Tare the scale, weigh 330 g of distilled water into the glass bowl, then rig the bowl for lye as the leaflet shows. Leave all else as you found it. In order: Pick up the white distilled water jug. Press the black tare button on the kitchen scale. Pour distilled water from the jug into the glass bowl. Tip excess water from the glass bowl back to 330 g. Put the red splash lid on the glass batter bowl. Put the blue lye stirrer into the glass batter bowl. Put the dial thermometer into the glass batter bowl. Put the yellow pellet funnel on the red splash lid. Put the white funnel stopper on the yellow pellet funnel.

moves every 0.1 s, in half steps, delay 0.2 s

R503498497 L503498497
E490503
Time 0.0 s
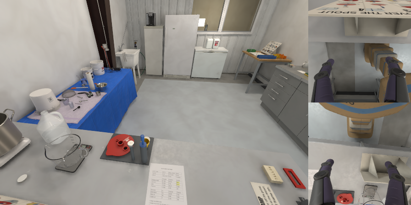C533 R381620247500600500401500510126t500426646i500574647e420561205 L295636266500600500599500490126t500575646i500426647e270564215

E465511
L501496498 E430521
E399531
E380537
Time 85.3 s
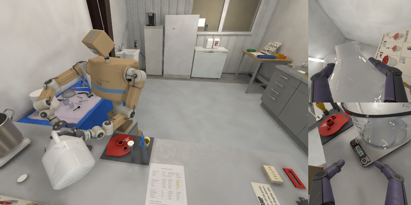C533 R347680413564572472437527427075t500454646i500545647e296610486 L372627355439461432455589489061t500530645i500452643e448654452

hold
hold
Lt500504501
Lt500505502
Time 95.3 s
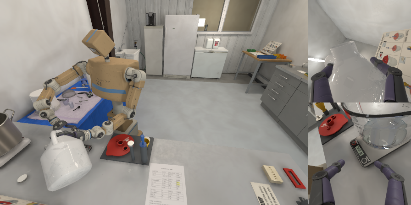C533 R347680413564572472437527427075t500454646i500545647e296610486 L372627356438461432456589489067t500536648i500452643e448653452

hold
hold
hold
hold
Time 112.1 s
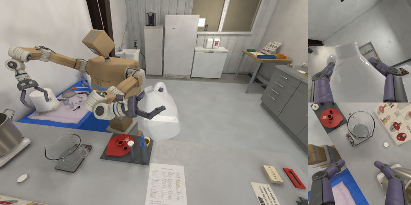C533 R316609421528592474432500427075t500454646i500545647e298551497 L504561350595471489502543410061t500530646i500453644e440593414

hold
L501492507
hold
hold
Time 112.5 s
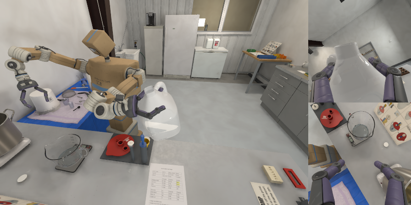C533 R316609421528592474432500427075t500454646i500545647e298551497 L504561350595471488502544410061t500530646i500453644e440594414

hold
B499500498
B497501490
B494502480
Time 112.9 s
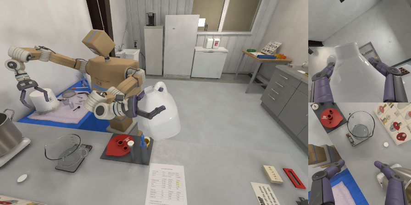C533 R316609421528592474432500427075t500454646i500545647e298551497 L504561350595471488502544410061t500530646i500453644e440594414

B492504469
R500498508 B489505458
B485506447
L500496508500500500500 B483507439
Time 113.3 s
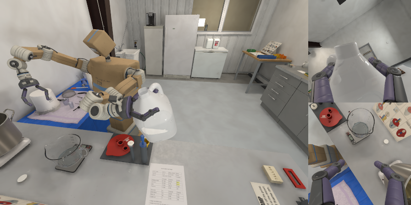C533 R312609428527592472428500431075t500454646i500545647e298551504 L497561347594471483498544410061t500530646i500453644e437594414

L501494511 B481508433
L502490507506500499500 B480509427
B478510421
B477510418
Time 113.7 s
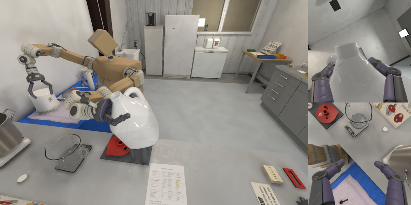C533 R305609450522592468417500444075t500454646i500545647e303551528 L473561339590470468483542411061t500530646i500453644e425594416

L504492509505500498500 B477510416
L505492509 B477510417
B478510419
B478510420
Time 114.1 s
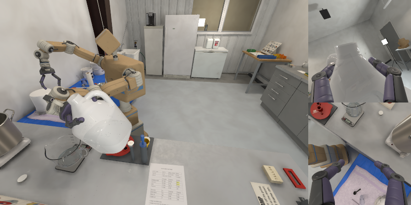C533 R301609482514592464406500465075t500454646i500545647e317551558 L438561335580471448463544418061t500530646i500453644e409594421

L505496505500500500500 B480509427
L504492503 B481508431
L505490505504500499500 B483507440
B485506448
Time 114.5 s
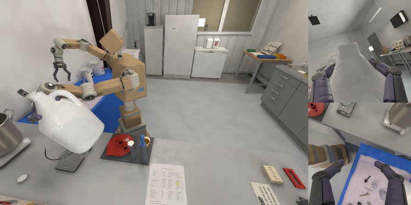C533 R303609514505592461401500487075t500454646i500545647e337551584 L405561339566471431445543428061t500530646i500453644e396594429

L506492504504500496500 B488505457
B491504468
L504492502504500494500 B494503479
B497501490
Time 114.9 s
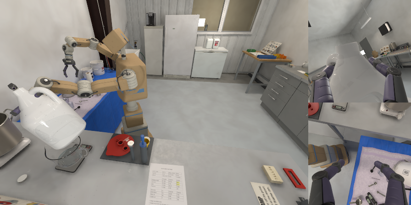C533 R310609534499592461400500502075t500454646i500545647e353551598 L383561347555471422435543438061t500530646i500453644e388593437

B501500494
B504498489
L502496506500500500500 B507497479
B509496468
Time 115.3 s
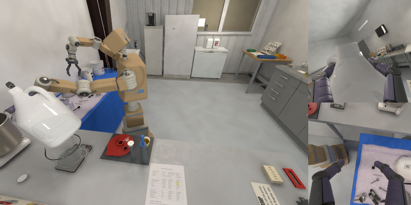C533 R312609539498592461400500506075t500454646i500545647e358551601 L377561349552471420433544441061t500530646i500453644e386593439

L503490508 B512495459
L507488505 B514493450
L507490505503500495500 B516492442
L507496505 B518491435
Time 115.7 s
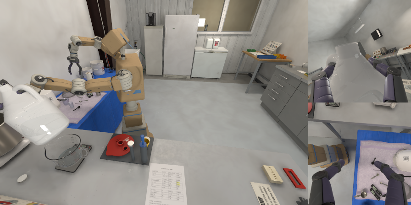C533 R309609551495592462401500515075t500454646i500545647e361551609 L358562356545471416427543446061t500530646i500453644e374593445

L509492504 B520490428
B521489424
L508488504 B523489420
L510490503502500495500 B524488415
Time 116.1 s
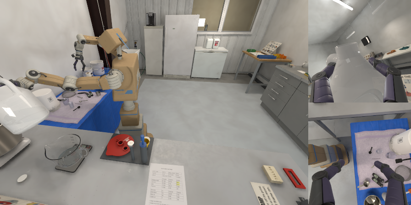C533 R308609577488592463405500532075t500454646i500545647e369551625 L320562376529471409419544461061t500530646i500453644e353593461

L505492502 B523488415
B524488413
L510492501502500496500 B524488414
L508496501502500499500 B523488418
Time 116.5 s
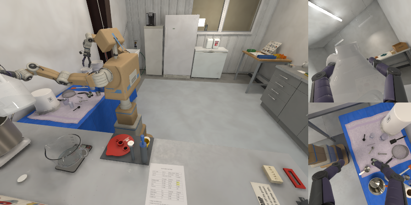C533 R313609610479592467416500554075t500454646i500545647e383551642 L278561411507471405412544480061t500530646i500453644e329593486

L510492500500500497500 B522488421
B521489424
L508490497500500494500 B520490429
B517492437
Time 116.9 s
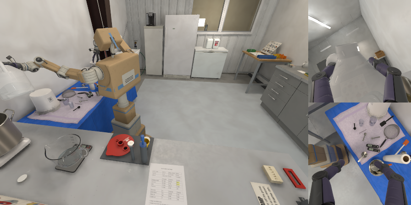C533 R325609641472592473431500572075t500454646i500545647e402551655 L244562457484471406410543502061t500531646i500453644e312593517

B516492443
L510496497500500497500 B513493452
L509492497 B511495461
B508496469
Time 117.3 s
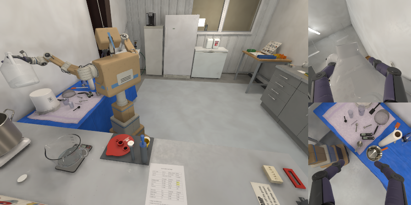C533 R341609663467592479446500584075t500454646i500545647e419551663 L226561497466471410412544519061t500531646i500453644e304593543

B506497479
B503499490
L506492494
hold
